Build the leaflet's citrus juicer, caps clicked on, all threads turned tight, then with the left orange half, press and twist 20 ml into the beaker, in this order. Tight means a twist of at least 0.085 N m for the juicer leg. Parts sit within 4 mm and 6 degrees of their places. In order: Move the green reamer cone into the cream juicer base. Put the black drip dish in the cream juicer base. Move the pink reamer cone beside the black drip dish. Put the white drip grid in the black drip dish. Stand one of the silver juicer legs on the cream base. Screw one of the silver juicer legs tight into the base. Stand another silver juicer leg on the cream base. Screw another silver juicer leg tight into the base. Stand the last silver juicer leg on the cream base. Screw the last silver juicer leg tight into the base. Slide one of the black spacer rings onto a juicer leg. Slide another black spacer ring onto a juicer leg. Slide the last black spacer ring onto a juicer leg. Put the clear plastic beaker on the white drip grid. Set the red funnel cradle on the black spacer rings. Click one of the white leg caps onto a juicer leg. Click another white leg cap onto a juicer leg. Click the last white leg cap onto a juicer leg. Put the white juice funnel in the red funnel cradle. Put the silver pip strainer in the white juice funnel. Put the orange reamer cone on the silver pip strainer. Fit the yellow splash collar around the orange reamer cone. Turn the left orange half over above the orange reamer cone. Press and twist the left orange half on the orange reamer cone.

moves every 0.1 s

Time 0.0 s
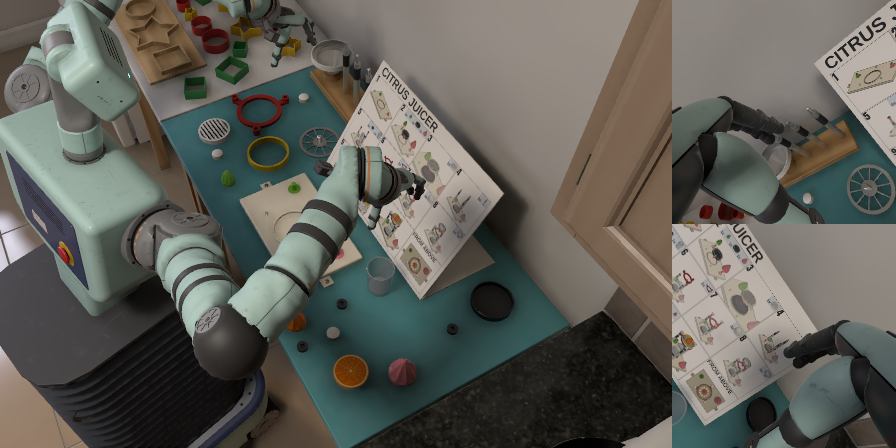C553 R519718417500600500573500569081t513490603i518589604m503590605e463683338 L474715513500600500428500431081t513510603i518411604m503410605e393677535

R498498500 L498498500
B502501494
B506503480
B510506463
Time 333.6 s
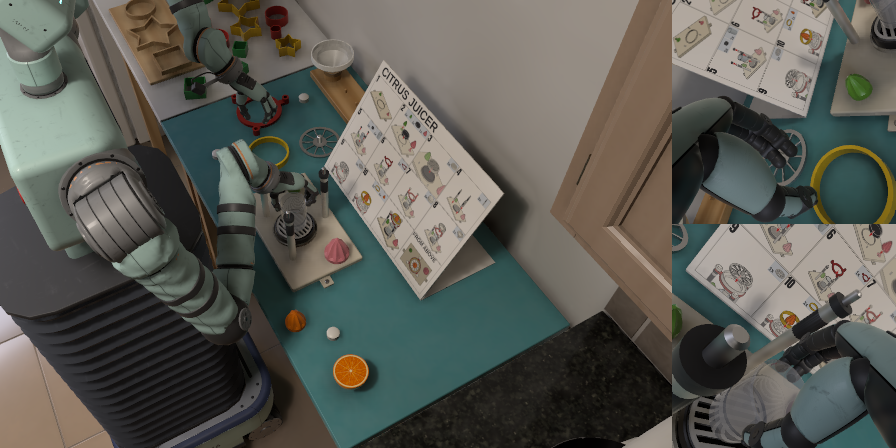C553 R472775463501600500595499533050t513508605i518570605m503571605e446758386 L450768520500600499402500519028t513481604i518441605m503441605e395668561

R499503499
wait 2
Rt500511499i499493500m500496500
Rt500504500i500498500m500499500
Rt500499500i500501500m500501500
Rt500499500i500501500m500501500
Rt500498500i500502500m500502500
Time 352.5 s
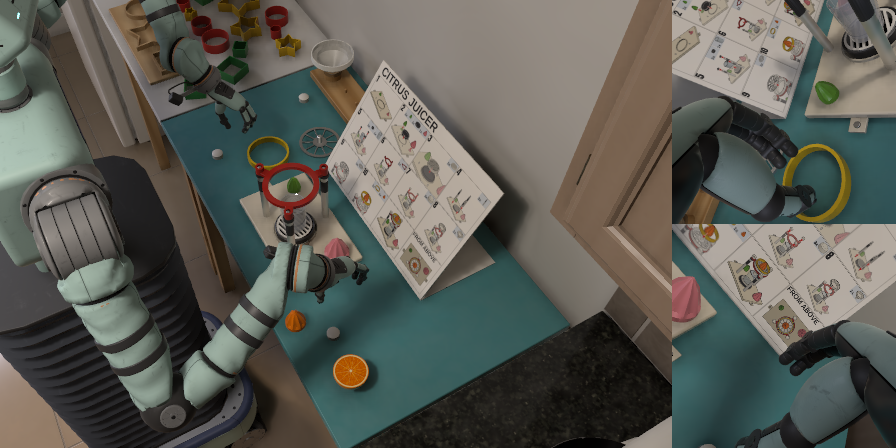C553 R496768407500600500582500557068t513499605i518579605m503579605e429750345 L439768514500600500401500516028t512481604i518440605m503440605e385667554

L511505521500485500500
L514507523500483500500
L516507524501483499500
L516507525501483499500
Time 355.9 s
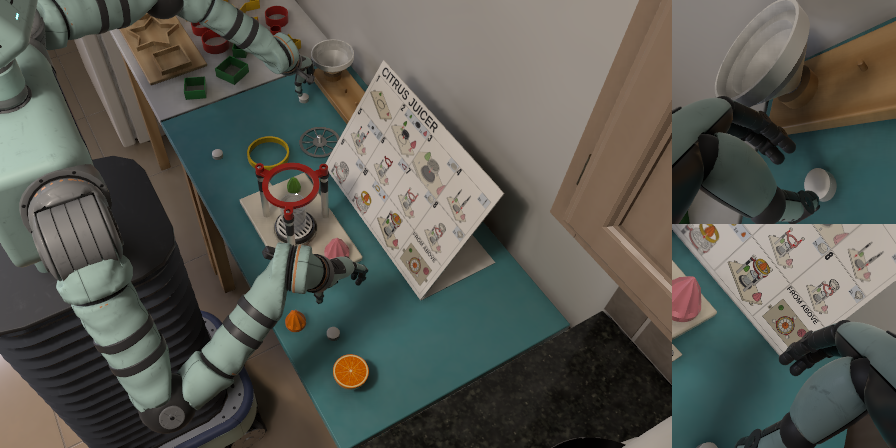C553 R496767407500600500582500557068t513499605i518579605m503579605e429750345 L474790569499600500464500407036t512485604i518437605m503436605e407699537

L497515499500500499500
L498513499
L498511500
L498510499
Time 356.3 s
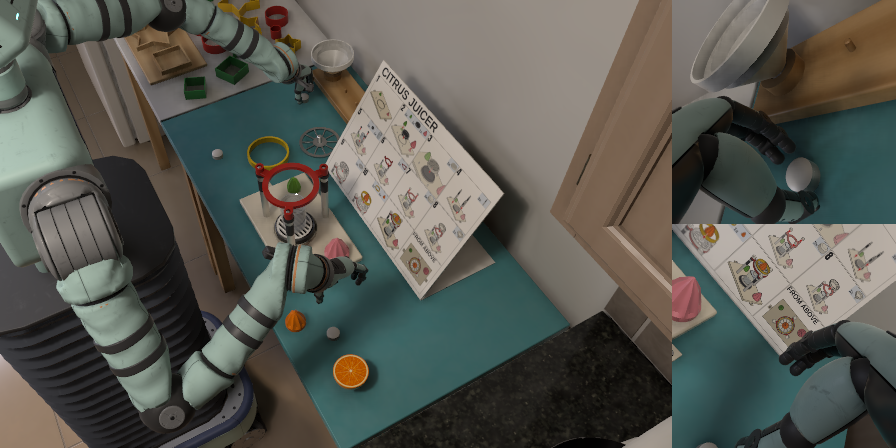C553 R496767407500600500582500557068t513499605i518579605m503579605e429751345 L474796569500600500464500407036t512485604i518437605m503436605e407705535

hold
L499500500
hold
Lt500498500i500503500m500502500
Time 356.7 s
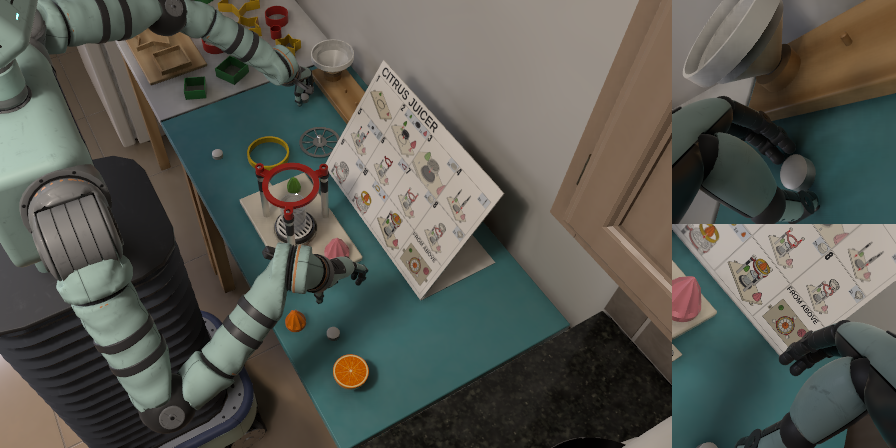C553 R496767407500600500582500557068t513499605i518579605m503579605e429750345 L474797569500600500464500407036t512485604i518437605m503436605e407707534

Lt500492500i500508500m500508500
Lt500489500i500512500m500512500
Lt500499500i500501500m500500501
Lt501495499i499503499m500500499
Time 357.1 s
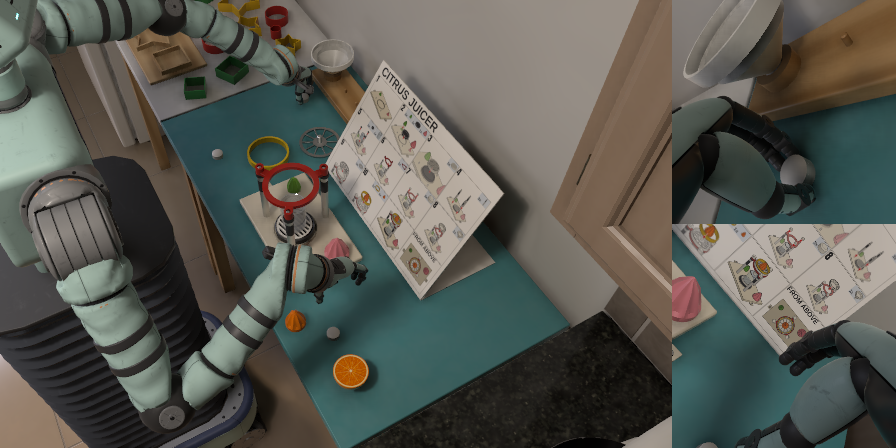C553 R496767407500600500582500557068t513499605i518579605m503579605e429750345 L474797569500600500464500407024t512479604i518443606m503443606e407707534

Lt501490498i499505498m500500499
L499497499t501489497i499507498m500503498
L499490499t501490497i500508498m500503499
L498481496i500509498m500504499
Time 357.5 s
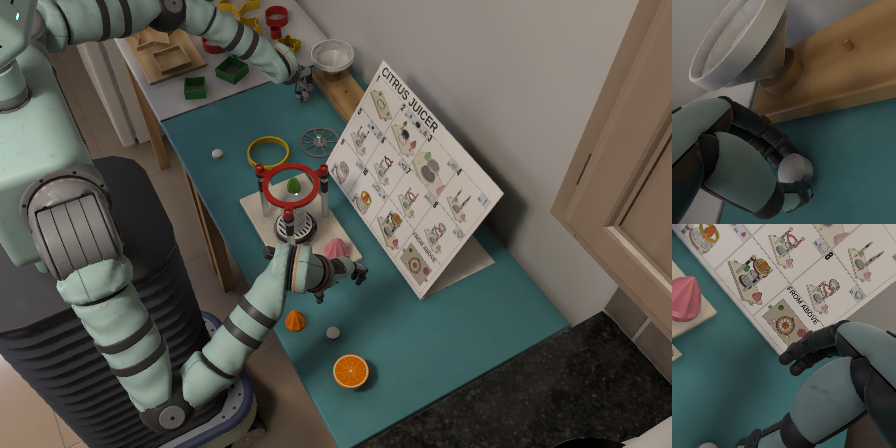C553 R496768407500600500582500557068t513499605i518579605m503579605e429751345 L474795569500600500464500407020t512476604i518444605m503444604e407706535

L496475483500502500500e500468511
L493473469500504500500m500503500e501463510
L491474460500504500500t501490498e501464506
L490474456499504501500
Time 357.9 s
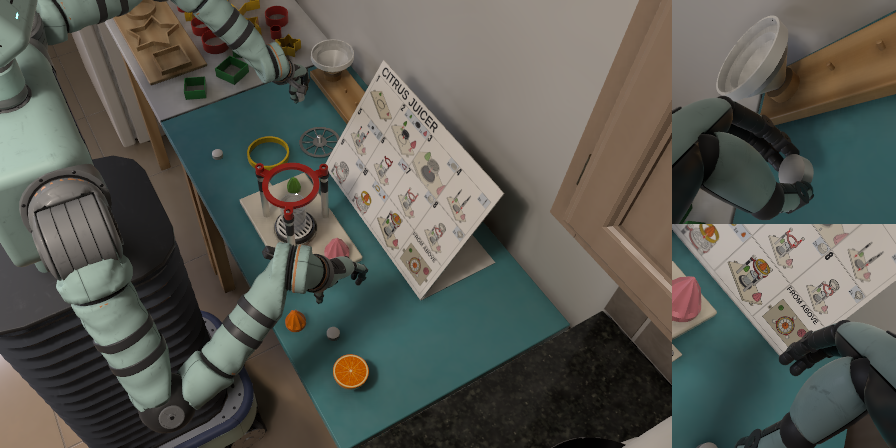C553 R496767407500600500582500557068t513499605i518579605m503579605e429750345 L471784555501600501459501409020t512477604i518444605m503445605e407690539

L490475455499504501500
L491476455500505501500
L491476455500505501500
L491475455499504501500
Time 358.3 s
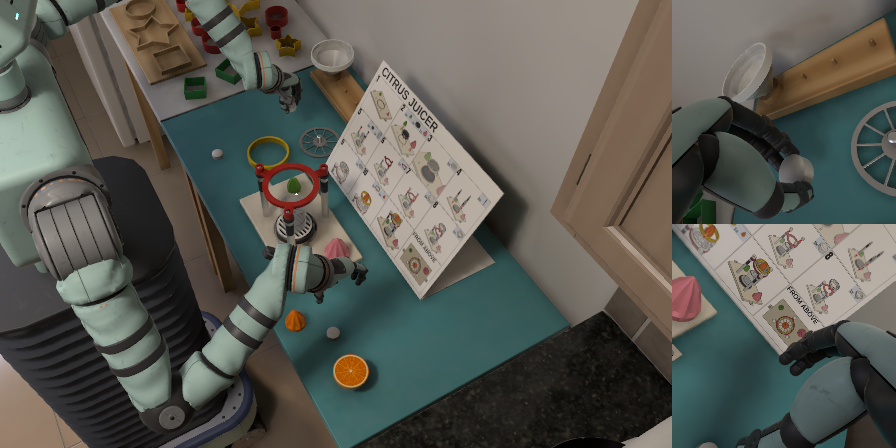C553 R496768407500600500582500557068t513499605i518579605m503579605e429751345 L467774535501600501453501412020t512477604i518444605m503445605e408679539

L491475455499504501500e508476488
L491475455499505500500
L491476455500505500500
L491476455500505501500
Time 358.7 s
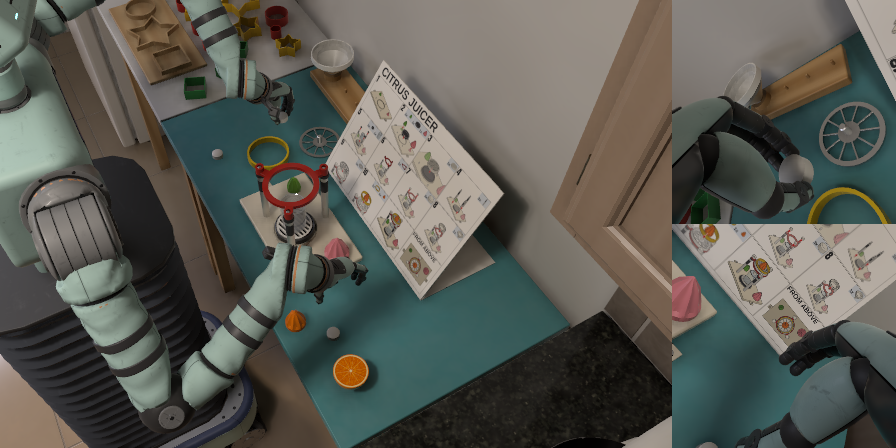C553 R496768407500600500582500557068t513499605i518579605m503579605e429750345 L464763516501600500446501416020t512477604i518444605m503445605e411669533

L491475455500505501500
L490476455500504501500
L491476455499504501500
L491476456499505501500
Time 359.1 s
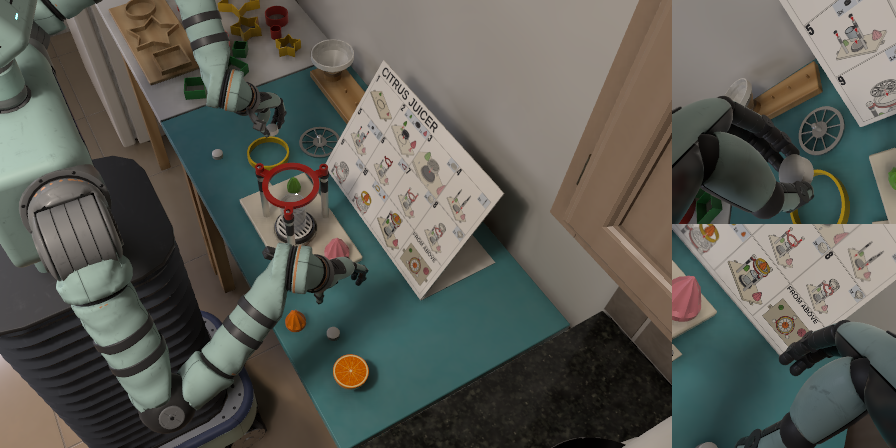C553 R496768407500600500582500557068t513499605i518579605m503579605e429750345 L460753496500600500441500419020t512477604i518444605m503445605e415660524

L491475456500505500500
L490477456500504500500
L490485456500504501500
L492494460500504501500
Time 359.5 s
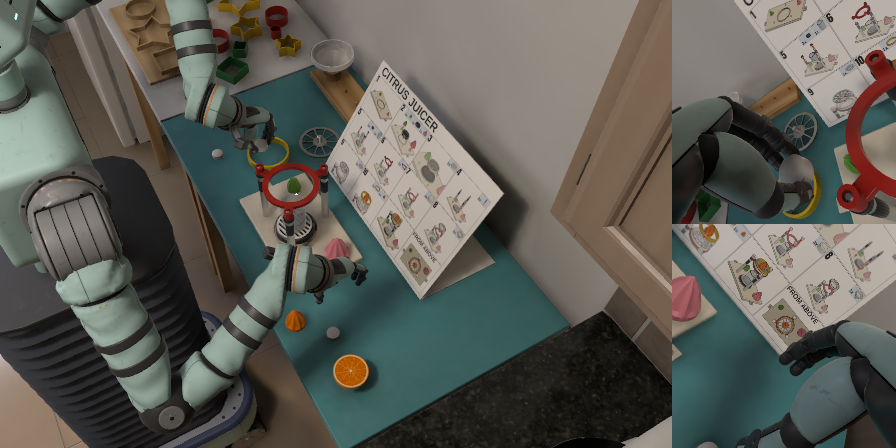C553 R496768407500600500582500557068t513499605i518579605m503579605e429750345 L457746477500600501436501424020t512477604i518444605m503445605e419653511

L494507475499503500500
L497516491
L499512499
hold
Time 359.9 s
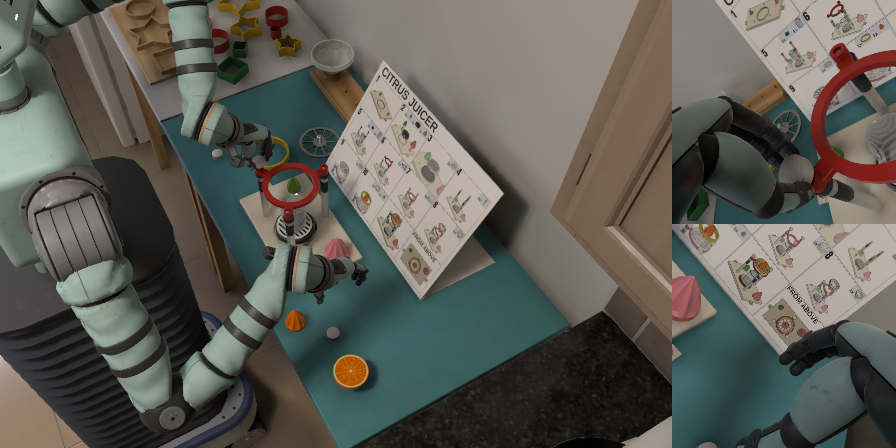C553 R496768407500600500582500557068t513499605i518579605m503579605e429750345 L456751472500600500434500425020t512477604i518444605m503445605e422656506

hold
L498498500
hold
hold
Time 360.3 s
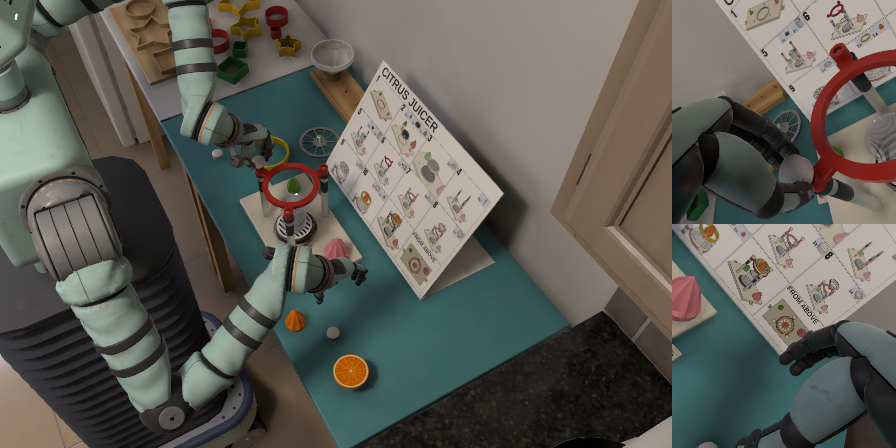C553 R496768407500600501582500557068t513499605i518579605m503579605e429750345 L456751472500600500434500425020t512477604i518444605m503445605e422656506

hold
L499499502
hold
hold
hold
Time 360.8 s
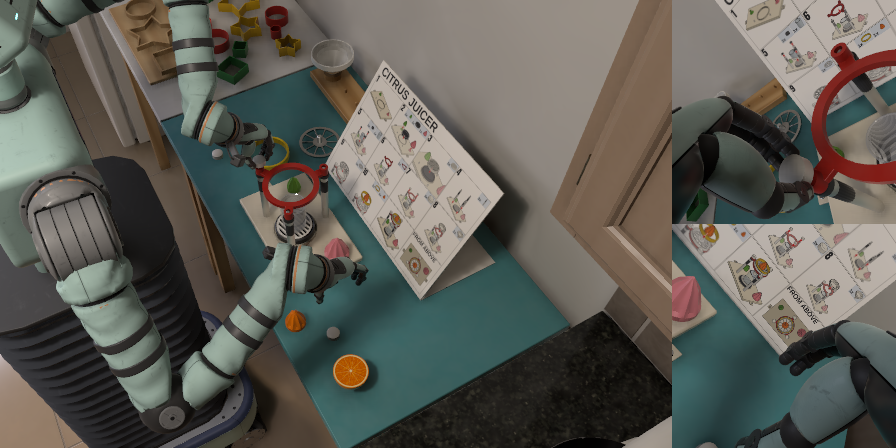C553 R496768407500600500582500557068t513499605i518579605m503579605e429750345 L456751473500600500434500425020t512477604i518444605m503445605e422656506

L499499501497500503500
L500499502494500507500
L501500502493501508500
L501500503492501508500
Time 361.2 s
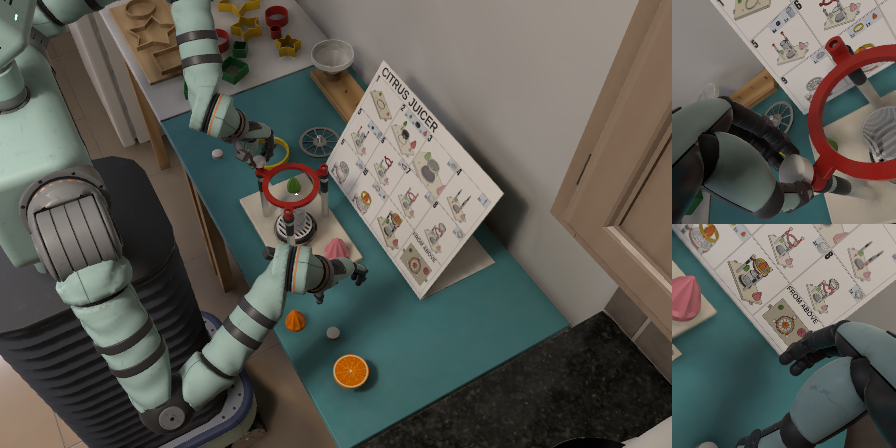C553 R496768407500600501582500557068t513499605i518579605m503579605e429750345 L456751473492599493434489425020t512477604i518444605m503445605e421658511

L501500502492500508500
L501500502493500507500
L499502501496500504500
L498503500
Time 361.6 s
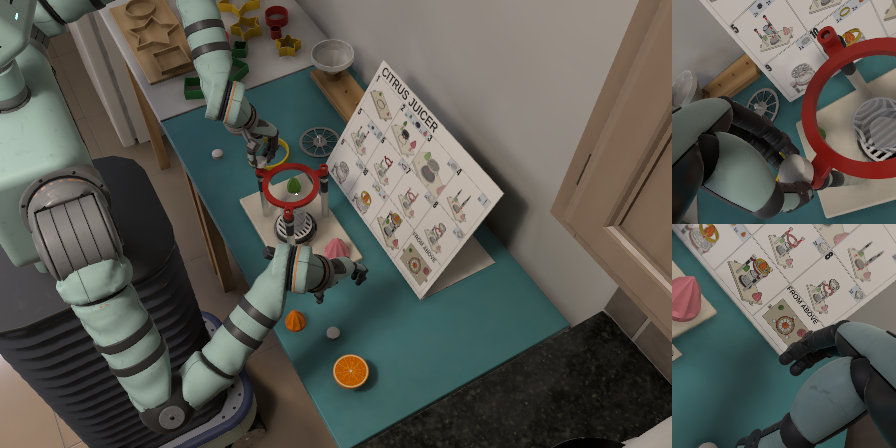C553 R496768407500600500582500557068t513499605i518579605m503579605e429750345 L457752473482597484436476427020t512477604i518444605m503445605e419661517

L497502499
L497501498501500499500
L497500498503500497500
L497499498506500494500
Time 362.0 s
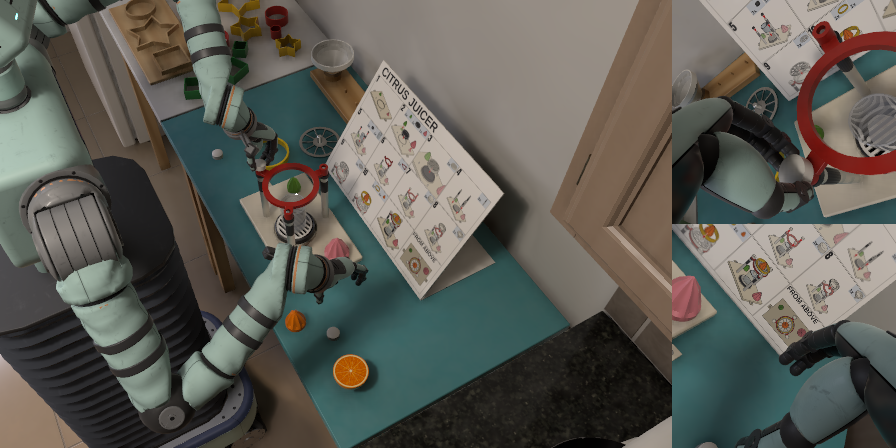C553 R496768407500600500582500557068t513499605i518579605m503579605e429750345 L456753472484598485436478427020t512477604i518444605m503445605e420661515

L497498499508500493500
L497499499509500493500i499507498m501503498
L497499498508500493500
L497499499507500493500
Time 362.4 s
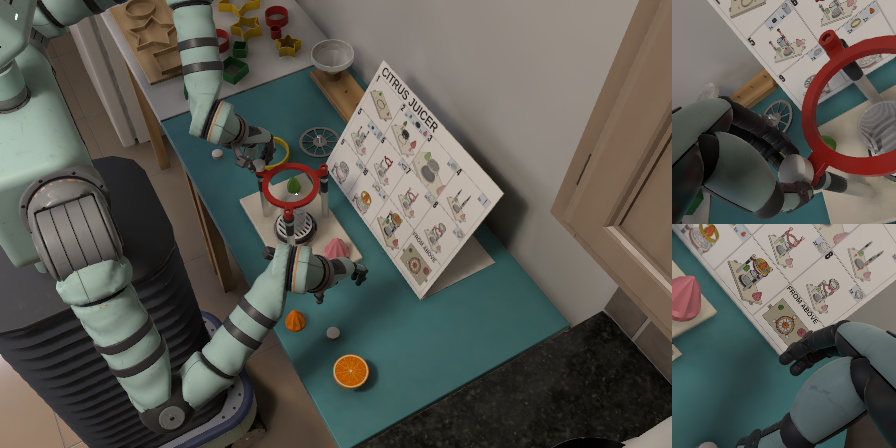C553 R496768407500600500582500557068t513499605i518579605m503579605e429750345 L456753472494600498434494425020t512477604i518444605m504445604e422658507

L498500500
hold
L499500501501500500500
hold
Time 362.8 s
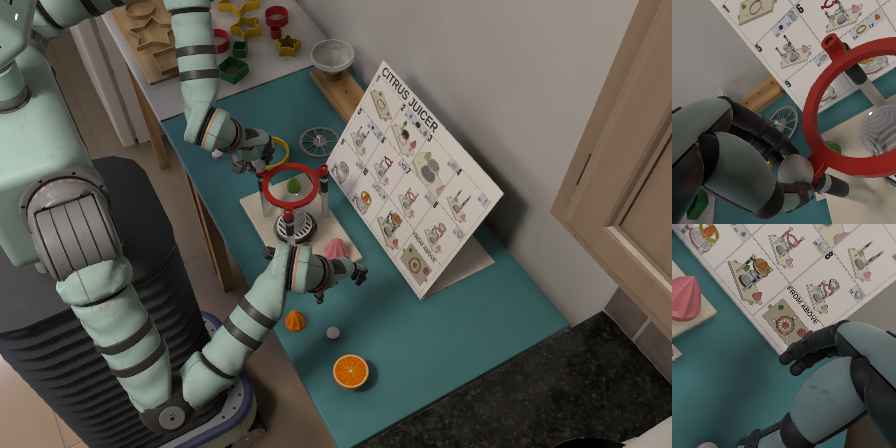C553 R496768407500600500582500557068t513499605i518579605m503579605e429750345 L456754472498600501434500425020t512477604i517444605m504445604e423658504

hold
hold
L498502500t502482494i500512496m500505498
L498505501t503474489i499518493m500508497
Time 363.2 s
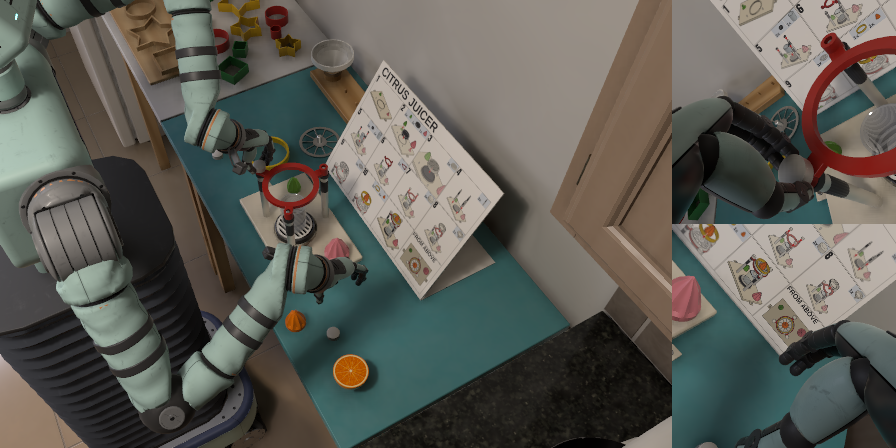C553 R496768407500600501582500557068t513499605i518579605m503579605e429750345 L456754472498600502434500425019t512476604i518445605m504445604e423658503

L499506501t503473489
L499506500i499518493m500509497
L498503501
L498499501
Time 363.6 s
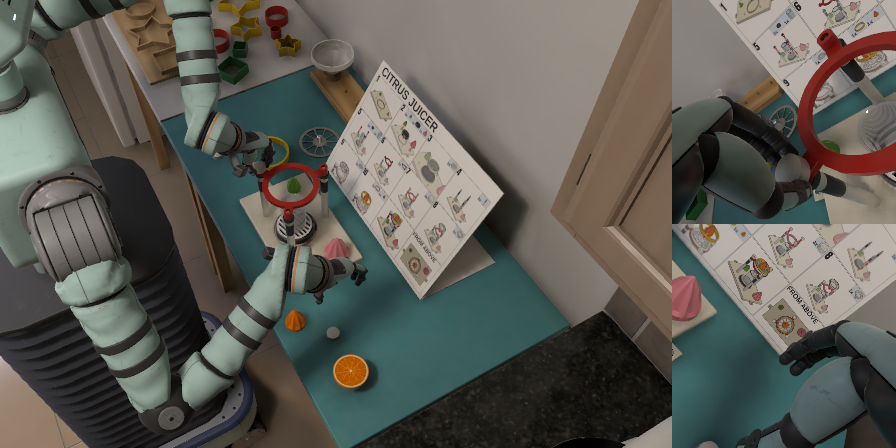C553 R496767407500600501582499557068t513499605i518579605m503579605e429750345 L456755472498600502434500425018t512475604i517445605m503445604e424659503

L498496501
L498494501
hold
L498497500
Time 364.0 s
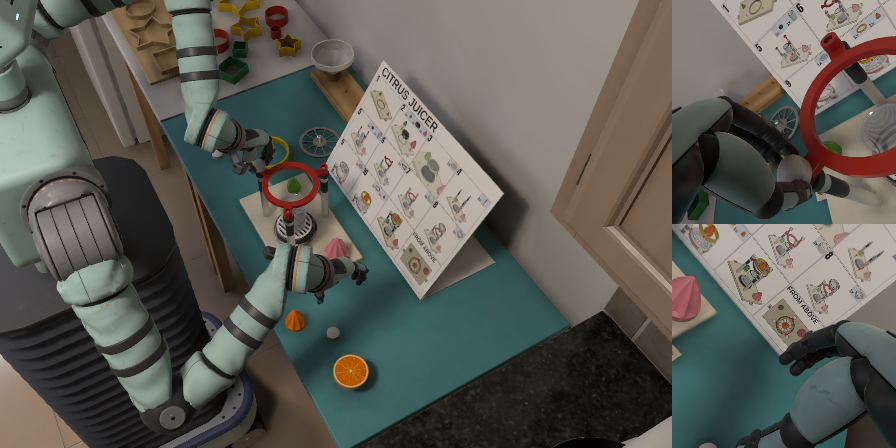C553 R496768407500600500582500557068t513499605i518579605m503579605e429750345 L456754472498600502434500425018t512476604i517445605m503446604e423658504

hold
hold
hold
L498501500t503476491i500516495m501508498
L498502500t502483495i500511497m500505499
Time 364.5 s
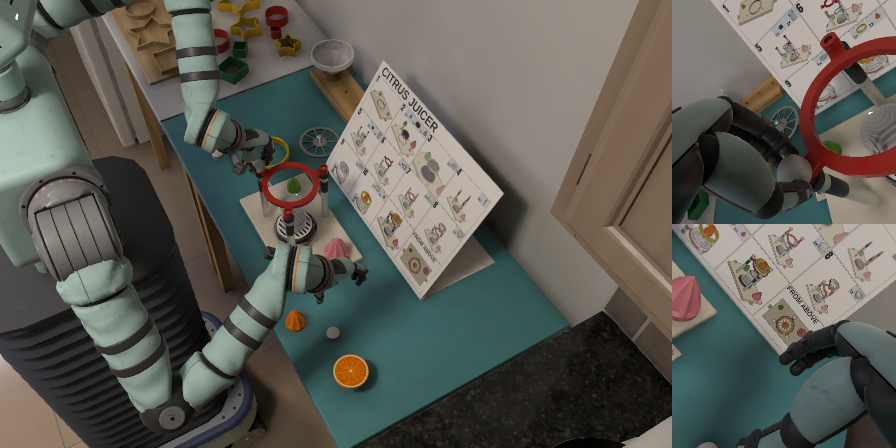C553 R496768407500600500582500557068t513499605i518579605m503579605e429750345 L456754472498600502434500425018t512476604i518445605m503445604e423658503

L498501500t501494499i500504499m500502499
Lt500501500i499500500m500500499
Lt500501500i499499500m500499500
Lt500501500i499499500m500498500
Lt500502500i500498500m500498500
L499499501t500507500i500494500m500494500
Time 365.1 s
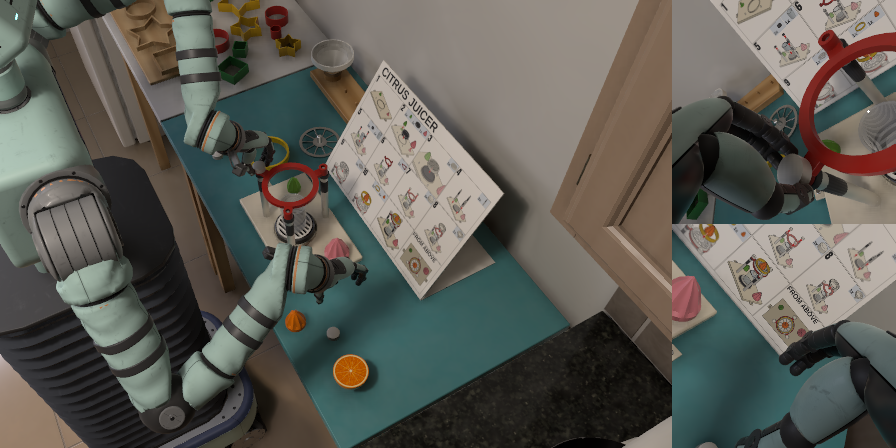C553 R496768407500600500582500557068t513499605i518579605m503579605e429750345 L456755472498600502434500425023t512478604i517442605m503443605e424659503

Lt501507500i500492500m500493500
Li500495500m500495500
Li500499500
hold
hold
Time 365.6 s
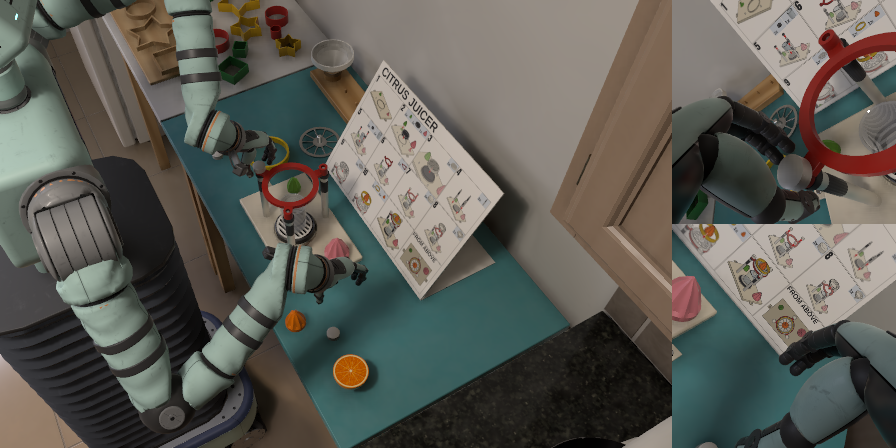C553 R496768407500600500582500557068t513499605i518579605m503579605e429750345 L456755472498600502434500425036t512485604i517436605m503436605e424659503

R498507497500497500500t500503500i500496500m500497500 L498488501
R497515493500494500500t500508500i500491500m500491500 L498478506500502500500
R496520491500492500500t500512500i500487500m500488500 L497479522499506500500
R496523491500490500500t499511500i500488500m500488500 L496483539499510499500
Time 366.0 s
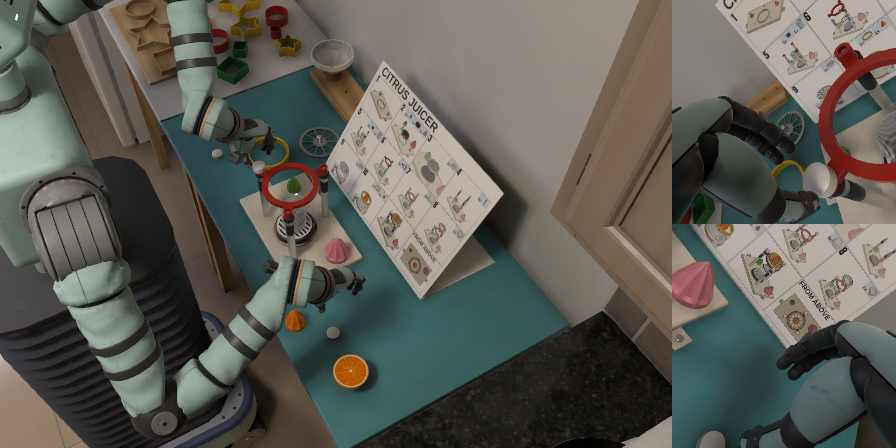C553 R496774404500600501578500563053t513506605i518571605m503571605e426750343 L456748476498600501431500428036t512485604i517436605m503436605e420654509

R496525491499490500500t499509500i500495500m500495500 L495489549500512499500
R496524491499491500500t500503500i500497500m500496500 L496494551500513500500
R497521492500492500500t500503500 L496500550500514500500
R498517494500494500500i500497500 L496504549500514499500
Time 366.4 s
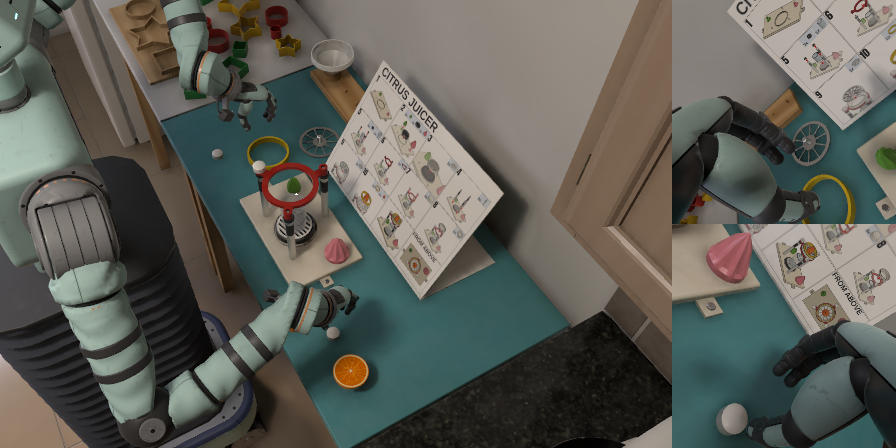C553 R495785401500600500568500573039t513513605i518564605m503564605e422749339 L454746498499600501418500443036t512485604i517436605m503436605e406654533

R498510497t500507499i500494499m500497499 L496508548499513499500
R498502499t500501500i500499500m500499500 L496511545499511499500
Ri500502500 L496511536500509499500
L497509526500507500500
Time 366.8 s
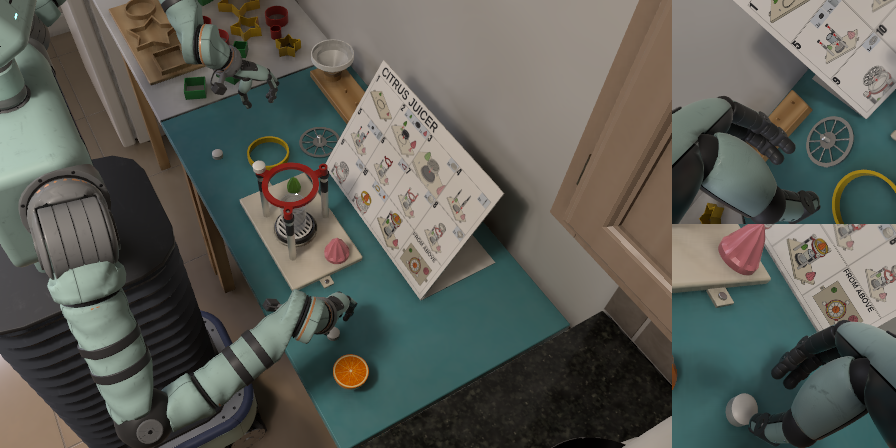C553 R494788400499600500566501575034t513516604i518562605m503563605e422748339 L453751517500600500409500458036t512485604i517436605m503436605e391660548

Rm500501500 L499504513
hold
hold
hold
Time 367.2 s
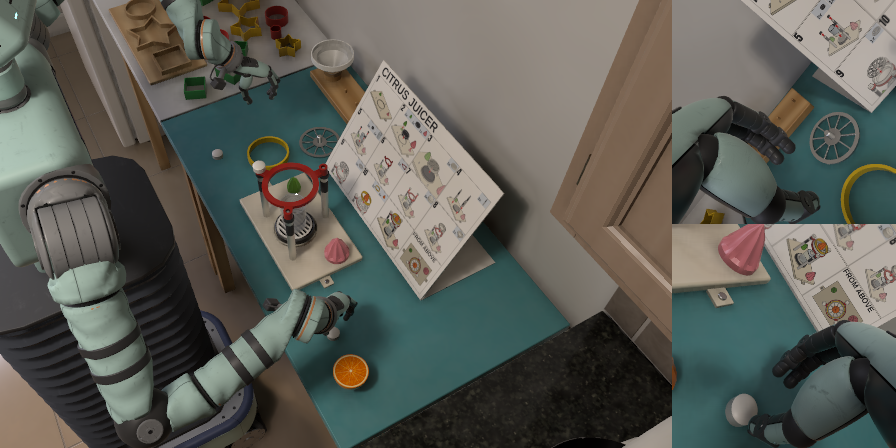C553 R494788400499600500566501575036t512515605i518564605m503564605e422748339 L453752520500600500408500461036t512485604i517436605m503436605e389661550

hold
L498499500
hold
R498498501
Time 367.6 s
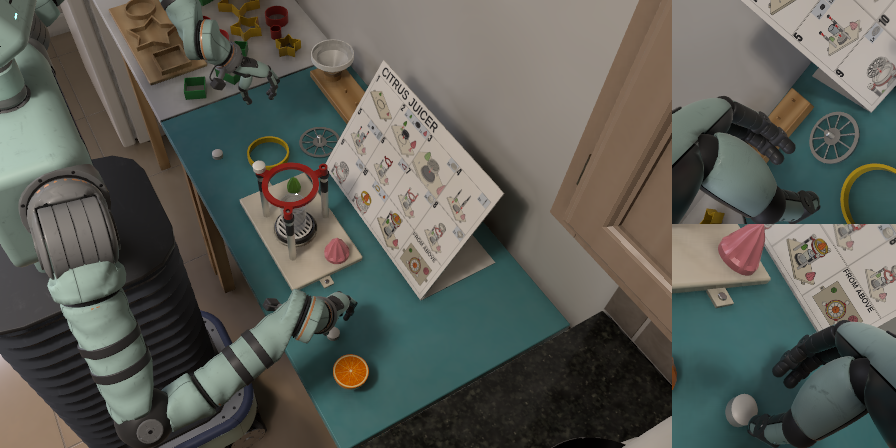C553 R494787400499600500566501575036t512515605i518564605m503564605e422748339 L453752520500600500408500461036t512485604i517436605m503436605e389661550

hold
hold
hold
R498506499e495504504
R498513498500499499500
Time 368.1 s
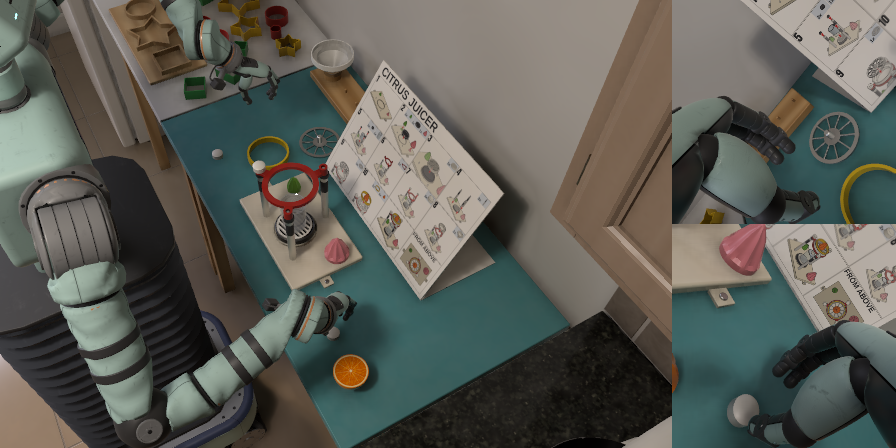C553 R494789400499600500566501575036t512515605i518564605m503564605e421749339 L453752520500600500408500461036t512485604i517436605m503436605e389661550

R498515498
R498514499
R498512499
R499510499
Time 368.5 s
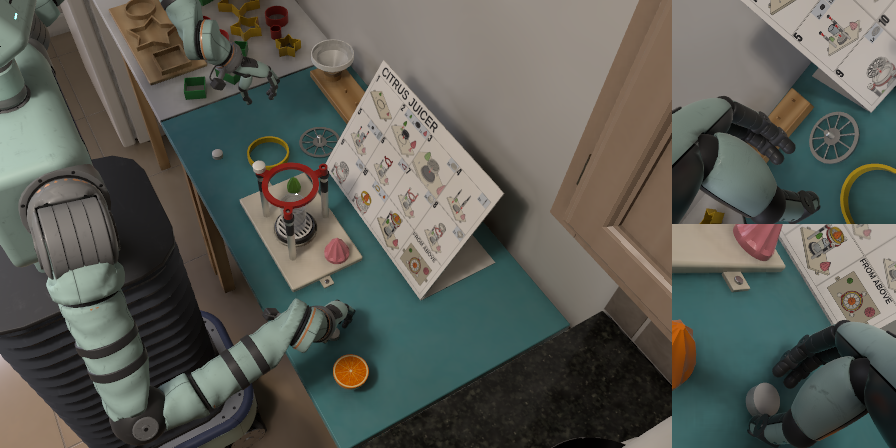C553 R493796399500600500565500576036t513515605i518564605m503564605e419751341 L453752520500600500408500461036t512485604i517436605m503436605e389661550

R499505500
R499501500
hold
Rt500503500i500498500m500498500
Rt500509500i500492500m500492500
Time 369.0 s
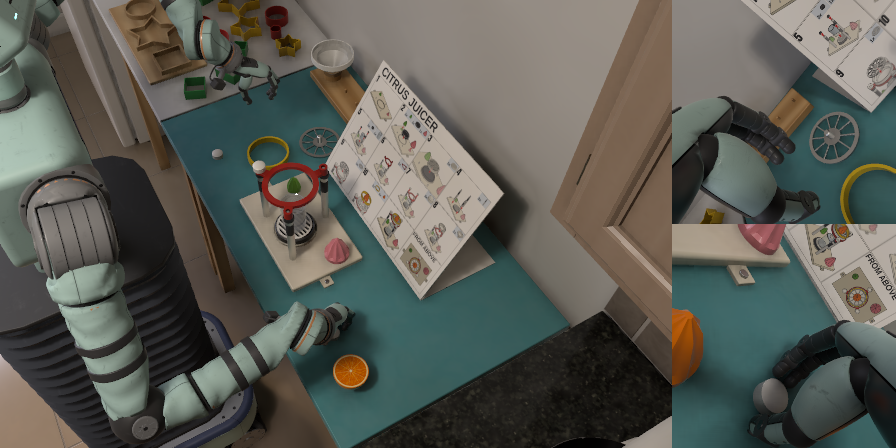C553 R493797399500600500565500576035t513516605i518563605m503563605e418751341 L453752520500600500408500461036t512485604i517436605m503436605e389661550

Rt500512500i500489500m500488500
Rt500502499i500498500m500499500
Rt501506498i499498499m500500499
Rt501510497i499495498m500500499
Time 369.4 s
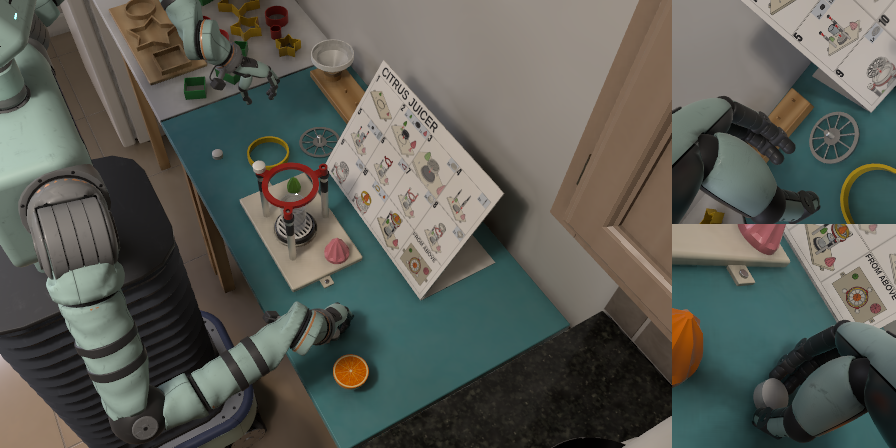C553 R493797399500600500565500576023t513522604i518558605m503557605e418751341 L453752520500600500408500461036t512485604i517436605m503436605e389661550

R499497500
R499489500t500506499
R498479502501501500500m500498500
R495468508501505500500e500501501
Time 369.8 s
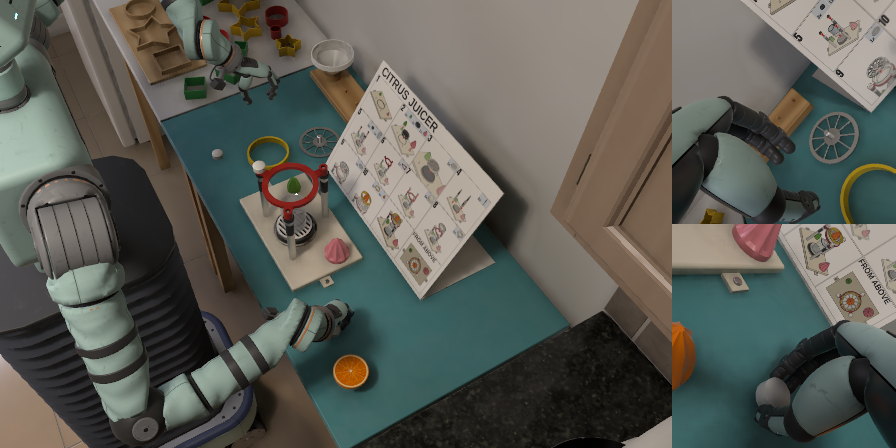C553 R493793400500600500566500575021t512524604i517557605m503557605e419750340 L453752520500600500408500461036t512485604i517436605m503436605e389661550

R491459515500509500500e501504507
R489455519500511500500t501507498i500494499m500498499e505505510
R489454521500512500500t501509498m500497499e510506514
R488454523500512500500t501510498i500493499e515507520
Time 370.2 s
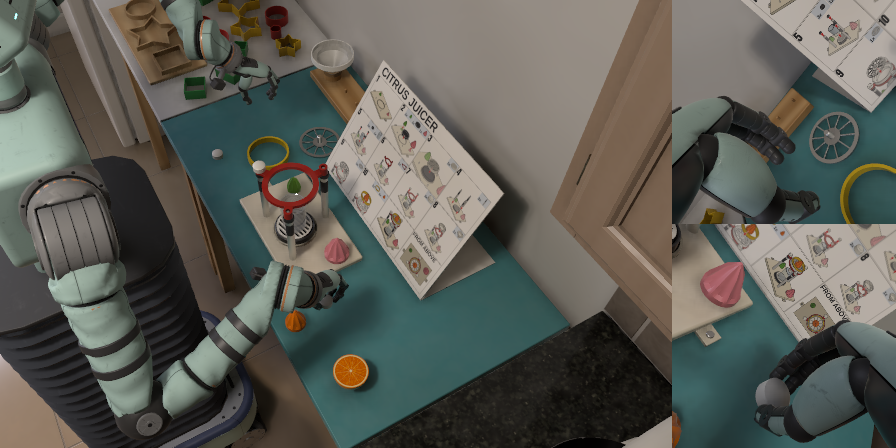C553 R489774407501600500577499564020t512524604i518557605m503556605e421752344 L453752520500600500408500461036t512485604i517436605m503436605e389661550

R487455524500513500500
R486458526500515501500t501511497i500492498m501496499
R485462530500516501500i499491498
R484469531500517500500e513513559
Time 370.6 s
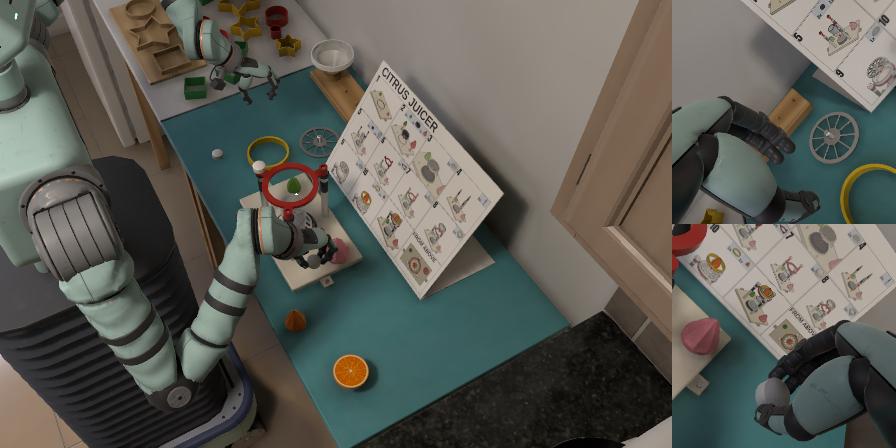C553 R484757419500600501589499545019t512524604i518556605m504556605e429756359 L453752520500600500408500461036t512485604i517436605m503436605e389661550

R484475531500517500500e503512567
R484481532499517500500e496507566
R483486532499517501500e488503563
R483492532500517501500e484500555
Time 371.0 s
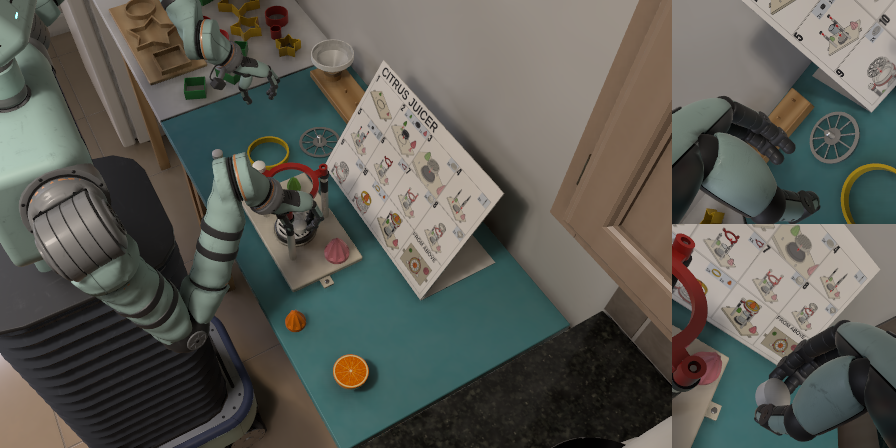C553 R477748432500600501598500520019t512524604i517556605m504556605e427760387 L453752520500600500408500461036t512485604i517436605m503436605e389661550

R484497530500517500500e487498541
R487503524500514500500e494498521
R491508516500509500500e500499506
R496506507e501500499
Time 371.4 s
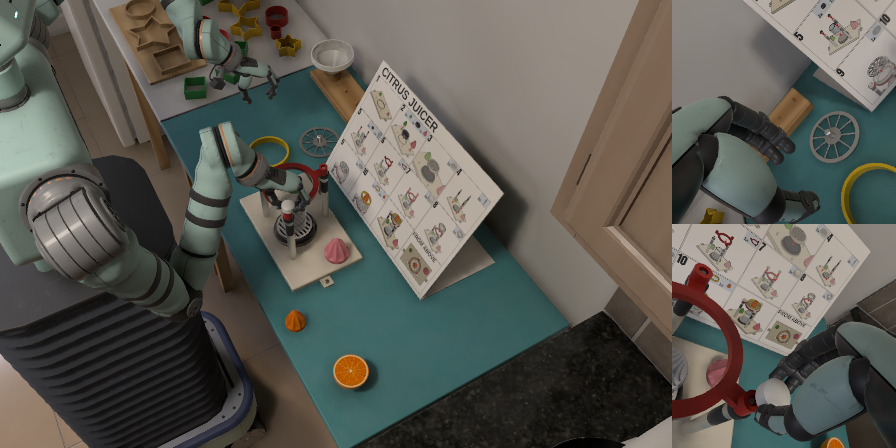C553 R472750443500600500600500499019t512524604i517556605m504556605e423759398 L453752520500600500408500461036t512485604i517436605m503436605e389661550

R499502501500501500500
R499499499t501509498i500493498
Rt501507498i500494498m500497499
R499499499500500499500
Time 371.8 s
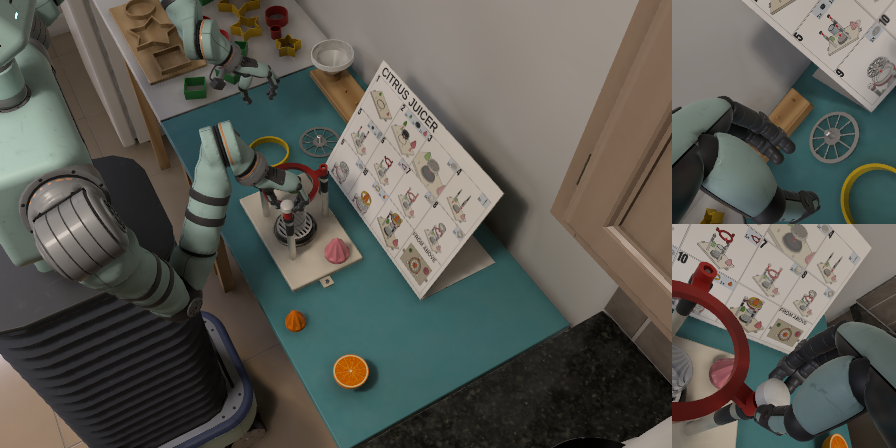C553 R471751444501600500600499498020t512524604i518556605m504556605e423759398 L453752520500600500408500461036t512485604i517436605m503436605e389661550

R498500499501500495500
R497500499501500491500e510502479
R496500498501500489500
R496501498501499488500
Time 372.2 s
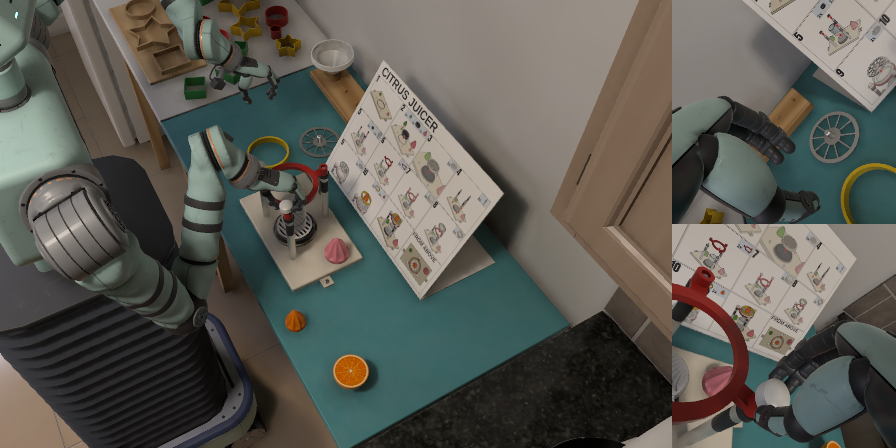C553 R471751444512599501599488498020t512523604i518556605m504555605e427759390 L453752520500600500408500461036t512485604i517436605m503436605e389661550

R496502499501499488500
R496501499501500490500t501510498
R497502499501500494500t501508498i500495499
R499504500
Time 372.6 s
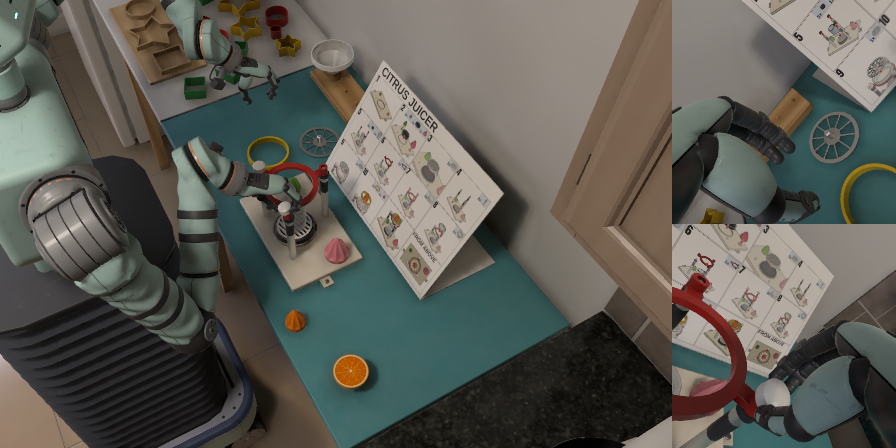C553 R470752444527596502596473498020t512524604i518556605m504555605e432758382 L453752520500600500408500461036t512485604i517436605m503436605e389661550

R501502500e497501500
R503500499500500501500e495502503
R502499499500500505500
R502499499500500509500
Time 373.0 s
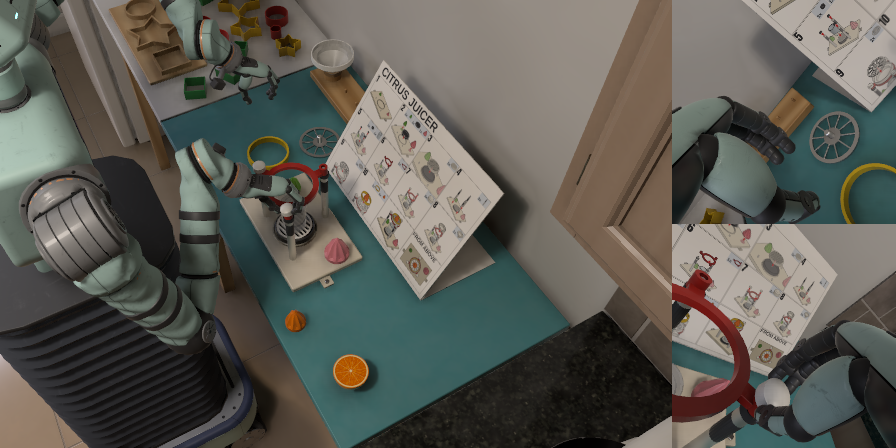C553 R471753444524597502597476498020t513524604i518556605m504555605e430759383 L453752520500600500408500461036t512485604i517436605m503436605e389661550

R501499499500500510500
R501499499500500510500
R501499499500500510500
R501499499500500509500
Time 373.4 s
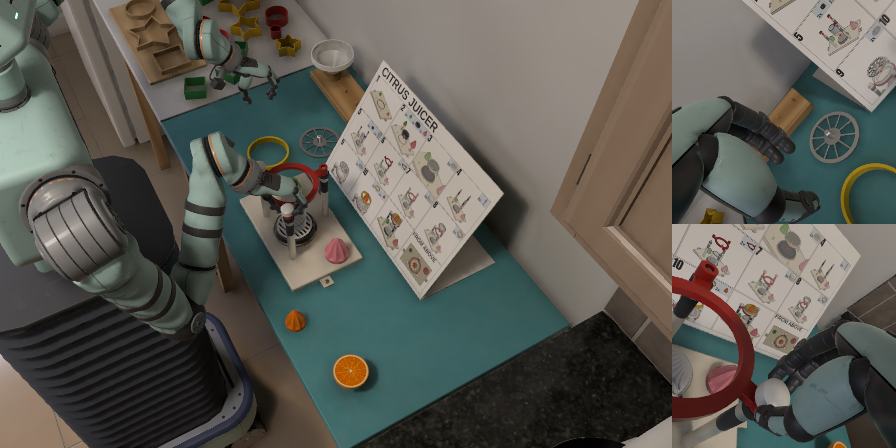C553 R471754444508600502600492498020t513524604i518556605m504555605e425760390 L453752520500600500408500461036t512485604i517436605m503436605e389661550

R500499499500500505500
R499500499
hold
hold
